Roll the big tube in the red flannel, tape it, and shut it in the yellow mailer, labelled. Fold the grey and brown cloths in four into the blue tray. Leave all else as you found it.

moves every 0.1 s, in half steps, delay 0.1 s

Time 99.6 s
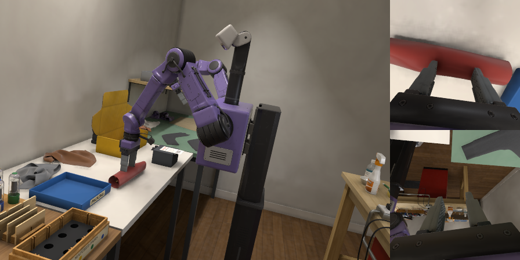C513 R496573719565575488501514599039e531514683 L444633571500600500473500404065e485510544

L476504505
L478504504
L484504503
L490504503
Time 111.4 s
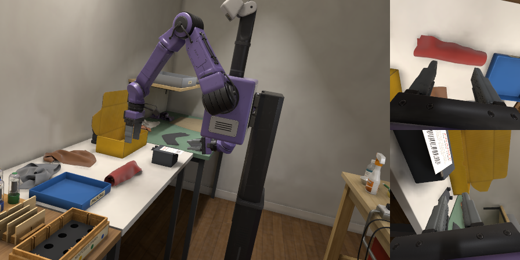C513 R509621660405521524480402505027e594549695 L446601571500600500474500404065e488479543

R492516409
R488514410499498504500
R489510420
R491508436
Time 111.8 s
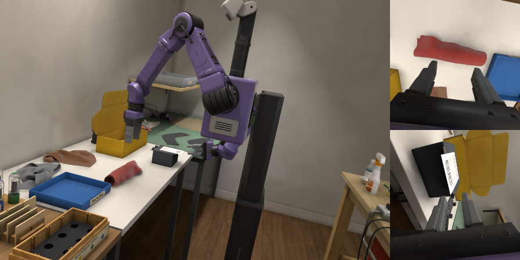C513 R509624645405518524482402505027e604563680 L446601571500600500474500404065e488479543

R494506460500498500500
hold
hold
hold
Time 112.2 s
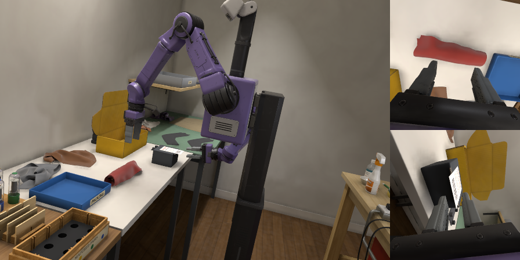C513 R508625639404518523483402505027e606566677 L446601571500600500474500404065e488479543

hold
R496502501502500506497
R492504502503500510495
R485508505503500518500
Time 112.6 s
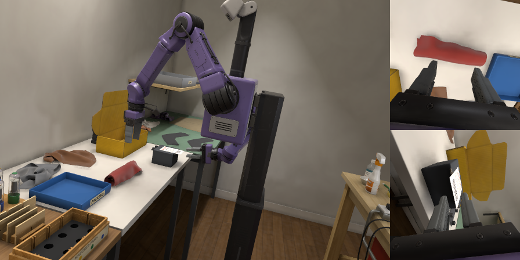C513 R508625638404517523484401504022e606566677 L446601571500600500474500404065e488479543

R480508504505500524500
R476510505505500524500
R473508506506500521500
R471506509504500513500e477530500
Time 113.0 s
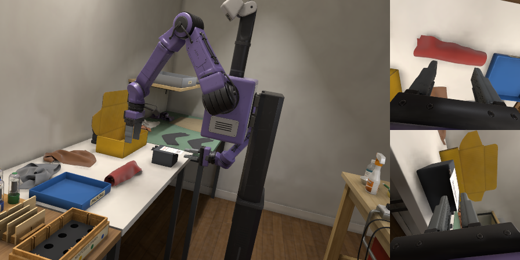C513 R504626639403504524497400501022e604572673 L446601571500600500474500404065e488479543

R471502509502500508500e476522509
R469500509
R469500509
R473500506
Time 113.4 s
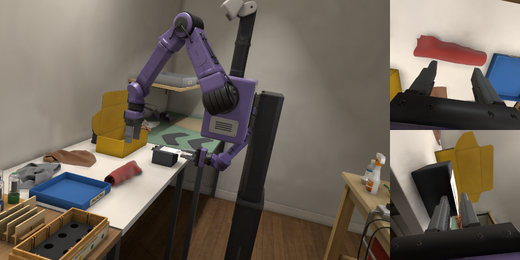C513 R500627640403500524500400500022e601575674 L446601571500600500474500404065e488479543

R478500504
hold
hold
hold
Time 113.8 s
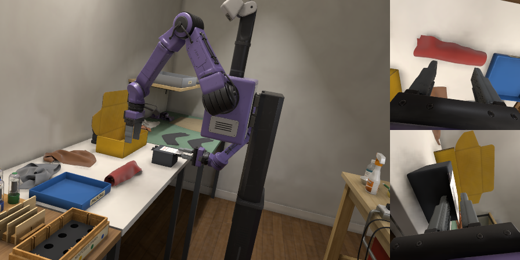C513 R497627641403500524500400500022e600577675 L446601571500600500474500404065e488479543

hold
R500500500500500500494
hold
R500500500500500500494
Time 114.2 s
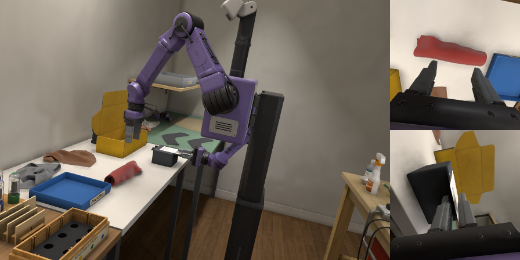C513 R497627641403500524500400500016e599577675 L446601571500600500474500404065e488479543

hold
R500500500500500500497
hold
R500500500500500500497
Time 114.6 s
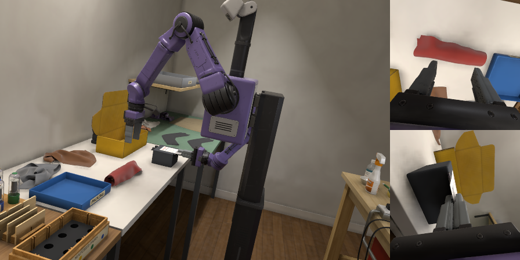C513 R497627641403500524500400500005e599577675 L446601571500600500474500404065e488479543

hold
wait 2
R499500498499500496500
R499498498498500494500
R500494500497500490500
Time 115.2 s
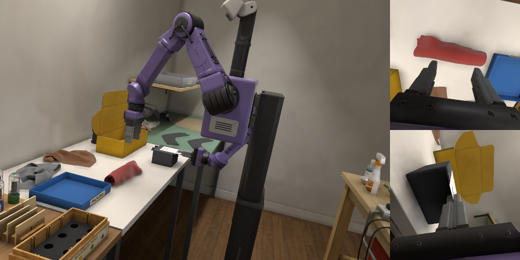C513 R497626641403500524500400500000e599577675 L446601571500600500474500404065e488479543

R498490501497500488500
R498486501496500487500
R498486501496500487500
R498486499496500487500
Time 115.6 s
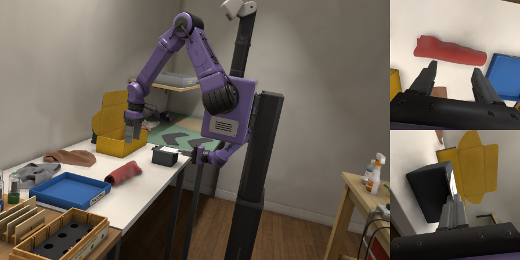C513 R497625641403507524494400502000e600574677 L446601571500600500474500404065e488479543

R498486499497500488500
R498486499497500488500
R498486501497498488500
R498484501497500488500
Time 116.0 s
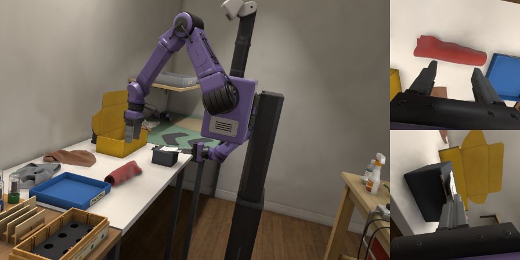C513 R497623641404513524488401503000e601572678 L446601571500600500474500404065e488479543

R498484501497500488500
R500488500497500490500
R498490501
R500494500499500496500
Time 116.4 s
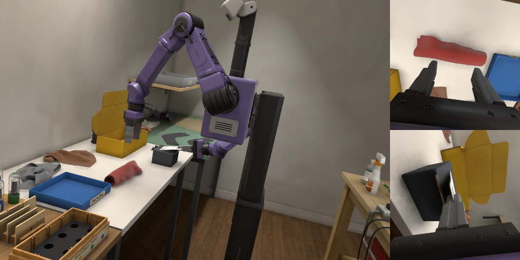C513 R496621641405519523482402505000e601569680 L446601571500600500474500404065e488479543

hold
hold
hold
R498492499501500504500
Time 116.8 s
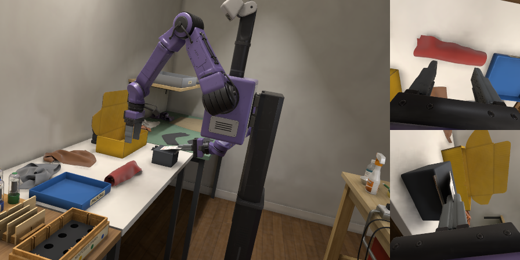C513 R496620641405521523480402506000e601568681 L446601571500600500474500404065e488479543

R494484500502500508500
R489470499504500513500
R485462498505500517500
R481458493505500517500
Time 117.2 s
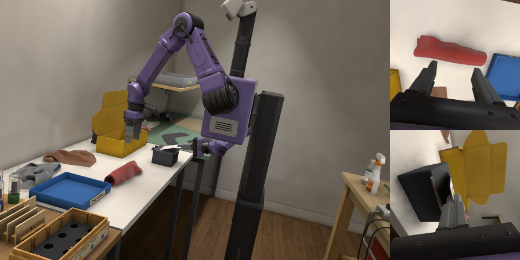C513 R496619641404518523483402505000e601569680 L446601571500600500474500404065e488479543

R478460488505500517500
R477464480502500514500
R476470474501500512500
R474474470503500510500
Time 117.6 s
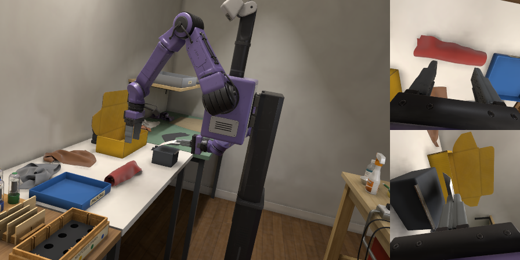C513 R493612640403509524492400502000e601571679 L446601571500600500474500404065e488479543

R474474468502500508500e493534475
R474474468502500508500e485534484
R474474468502500508500e481532487
R477480471502498508500e480530489
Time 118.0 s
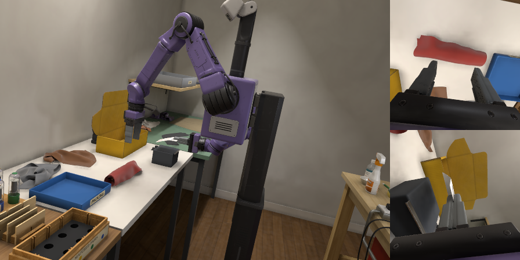C513 R489608635403504524496400501000e600576675 L446601571500600500474500404065e488479543

R481484477502498506500e483524492
Re487514500
hold
hold
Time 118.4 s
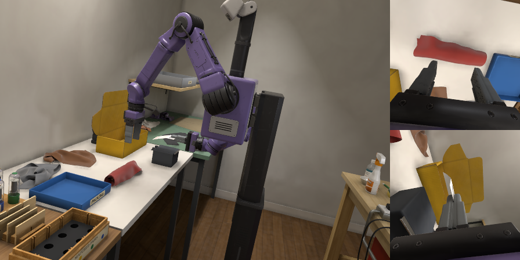C513 R485606631403500524500400500000e597580673 L446601571500600500474500404065e488479543

hold
hold
hold
hold
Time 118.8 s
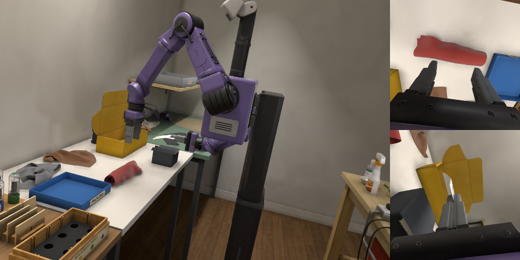C513 R485605631403500523500400500000e597580673 L446601571500600500474500404065e488479543

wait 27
L498498478495502497500
L495494454490502495500
L490490417481504493500
L486488389474506491500
L484484369469508488500
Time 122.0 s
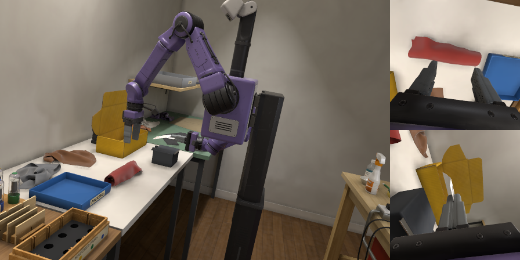C513 R485605631403500523500400500000e597580673 L445600566502600496472497404065e487478542

L483482359469508486500
L489476357468506482500
L497470357469506480500
L504464359469504480500
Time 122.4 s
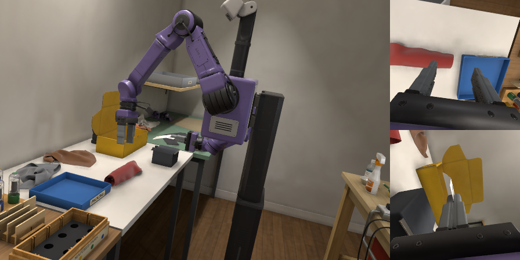C513 R485605631403500523500400500000e597580673 L443598545508598481468484407065e487477539

L509460360469504480500
L513456361470502477500
L520452363470502476500
L525446367473500473500
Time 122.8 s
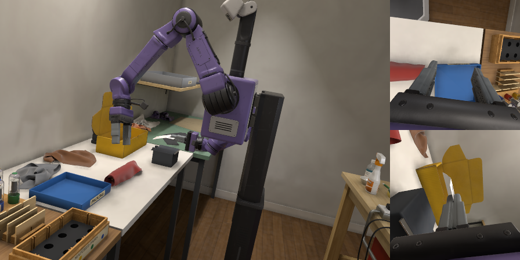C513 R485605631403500523500400500000e597580673 L444592524518592466464474411065e487476536

L530442370473500473500
L535438373474498470500
L540436375474496470500
L546430380476494468500
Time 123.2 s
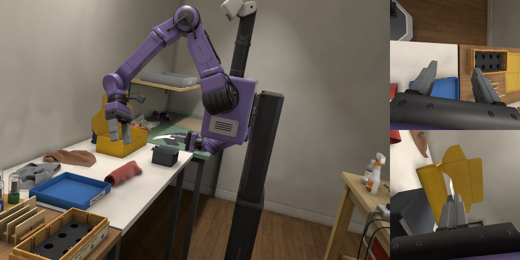C513 R485605631403500523500400500000e597580673 L448584504530583454460467415065e487475533

L551426385478494467500
L557422389480494466500
L560420393482492466500
L566416399483490465500
